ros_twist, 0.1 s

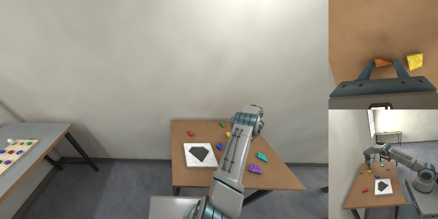R 593 -439 842, 0 0 -100, -11 99 0, 61. Base. Camera 10 152 1519, 79 2 -61, 2 -100 0

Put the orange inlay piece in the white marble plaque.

twist: {linear: {x: 0.001, y: -0.001, z: -0.003}, angular: {x: 0.00, y: 0.00, z: -0.09}}
gripper: {position: 0.042}
cmd_vel: {linear: {x: 0.000, y: 0.000}, angular: {z: 0.00}}
